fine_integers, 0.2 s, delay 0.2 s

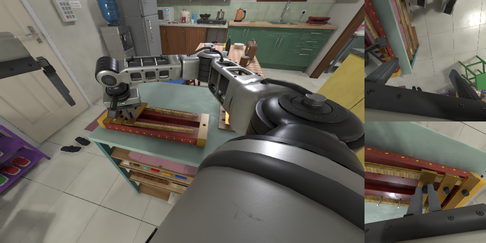R 498 -226 92, 22 -15 -96, 57 82 0, 12. L 427 -20 275, 0 0 -100, 0 100 0, 110. Base. Head -51 44. Camera 91 -63 429, 45 -55 -70, -77 -63 0
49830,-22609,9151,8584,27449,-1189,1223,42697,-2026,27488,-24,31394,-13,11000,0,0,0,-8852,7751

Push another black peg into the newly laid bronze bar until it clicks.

49835,-22617,8409,8598,27504,-1168,0,42789,-2055,27457,-25,31408,-7,11000,8,3,6,-8846,7749
